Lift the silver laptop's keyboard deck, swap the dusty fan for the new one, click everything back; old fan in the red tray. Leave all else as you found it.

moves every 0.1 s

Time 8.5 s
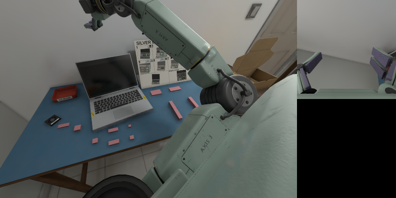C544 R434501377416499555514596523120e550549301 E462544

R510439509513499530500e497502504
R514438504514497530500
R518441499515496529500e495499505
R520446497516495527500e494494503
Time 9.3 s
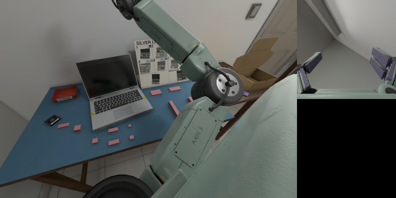C544 R446459374436428526447566553120e543547306 E462544

R508485469521485509500e486496510
R505493465521483505500
R502502464520482501500
R500510465520482498500
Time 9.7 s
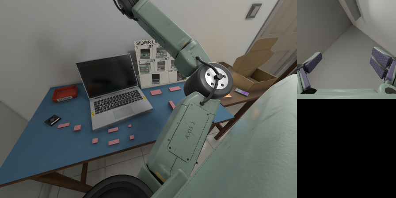C544 R449454359443419484427541554120e538545309 E462544

R499517465520482495500
R499523468518483492500
R499527470517483489500
R500530474516484488500
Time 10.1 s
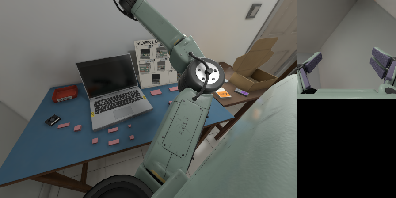C544 R449463345444434450418536544120e533543311 E462544

R500531478514485487500
R501532481513486486500
R503530484512488486500e489498505
R504529487511489486500
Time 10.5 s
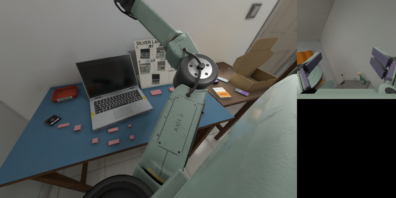C544 R450476337445456429418545535120e529541313 E462544

R504527490509490487500
R504523493507492488500
R505520495506493490500
R504517496505495492500
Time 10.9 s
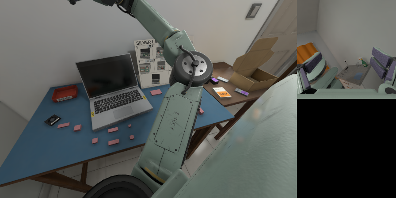C544 R452487334449474418423556531120e526540314 E462544

R503513497504496493500
R503509498503497495500
R502505498502498497500
hold
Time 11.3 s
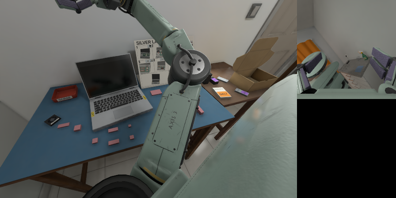C544 R453491333451481415426560530120e525539314 E462544

hold
R500500500
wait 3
R498497499500499502500
R496494496500498504500e496504505
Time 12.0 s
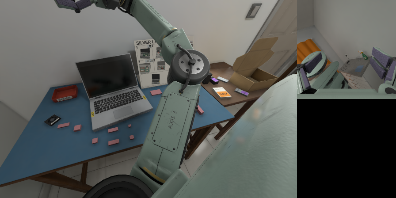C544 R452490332452481415425559529120e524539314 E462544

R493490494500497507500
R492486492499495510500
R491483489498494512500
R490480487497493515500
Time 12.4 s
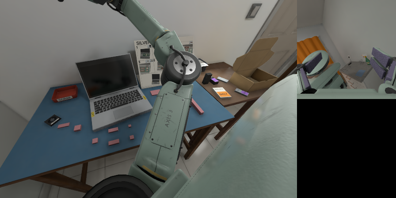C544 R449484328462473412415547523120e521541317 E462544

R491475485495492517500e484510512
R492473485494491519500e481512513
R494470484492491521500e479512513
R496467484490490522500e475512513
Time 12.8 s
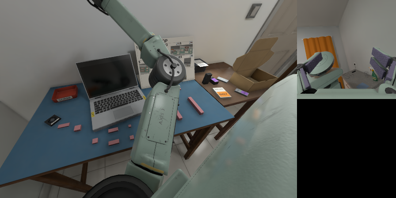C544 R446472322484456411403521507120e512546322 E462544

R500466485488489523500e472513513
R504465488486488524500e469515512
R508464491483487524500e465516512
R511465497480486523500e463518510
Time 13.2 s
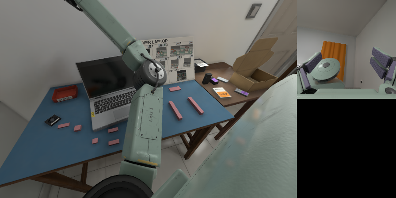C544 R448457317518438423402486488120e499551327 E462544

R513467502477485522500e461519508
R514471510475485519500e459521506
R515475518473484517500e455523504
R514479526470483515500e451523502
